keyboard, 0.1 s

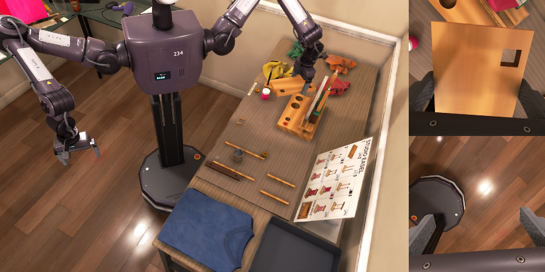R -437 906 575, 0 100 0, -95 0 -30, 110. L 487 904 1019, 0 100 -1, 24 -1 -97, 101. Base. Camera 2000, 3 80 61, 100 -3 0

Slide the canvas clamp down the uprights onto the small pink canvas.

L> d19 r12 w15 q7 x10
